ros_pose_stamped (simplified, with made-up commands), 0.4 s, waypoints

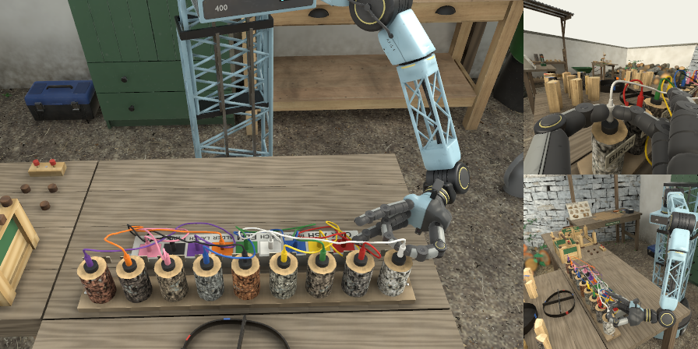R 918 159 952, 60 -80 1, -80 -60 0, 4, tips 0 -15 157, 30 102 174, 0 12 160, -30 98 175. Camera 1418 -291 1751, -70 19 -69, 28 96 -1
pose: {position: {x: 0.9179, y: 0.1591, z: 0.9525}, orientation: {x: 0.631, y: -0.314, z: 0.635, w: 0.316}}
gripper: {position: 0.0035}
thumb: {thumb_x: 0.0000, thumb_y: -0.0145, thumb_z: 0.1573}
index: {index_x: 0.0303, index_y: 0.1017, index_z: 0.1737}
middle: {middle_x: 0.0000, middle_y: 0.0123, middle_z: 0.1602}
ring: {ring_x: -0.0303, ring_y: 0.0982, ring_z: 0.1755}

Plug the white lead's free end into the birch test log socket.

pose: {position: {x: 0.9177, y: 0.1596, z: 0.9398}, orientation: {x: 0.632, y: -0.314, z: 0.634, w: 0.316}}
gripper: {position: 0.0000}
thumb: {thumb_x: 0.0000, thumb_y: 0.0053, thumb_z: 0.1440}
middle: {middle_x: 0.0000, middle_y: -0.0192, middle_z: 0.1365}
ring: {ring_x: -0.0303, ring_y: 0.0990, ring_z: 0.1749}
